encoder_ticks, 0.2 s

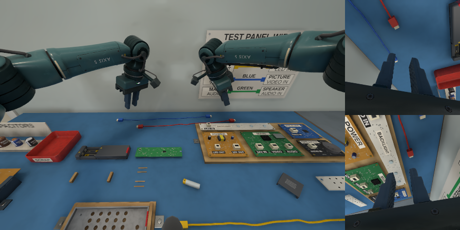R joints 118 17 -120 66 -82 97 -51, 581 -219 940, 10 -46 -88, 99 4 9, 25. L joints 109 21 -98 70 -88 104 -78, 559 167 934, 8 28 -96, -83 56 10, 25. Torso joints 236. Base. Head 0 34. Camera 118 0 1182, 83 0 -56, 0 -100 0
3395,2242,682,2802,1119,3151,1467,25,3284,2285,932,2848,1049,3228,1159,25,236,0,0,2048,2047,2439

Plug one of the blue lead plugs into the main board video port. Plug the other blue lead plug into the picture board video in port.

3356,2191,683,2709,1105,3134,1434,25,3274,2294,907,2796,1018,3225,1197,25,236,0,0,2048,2047,2439
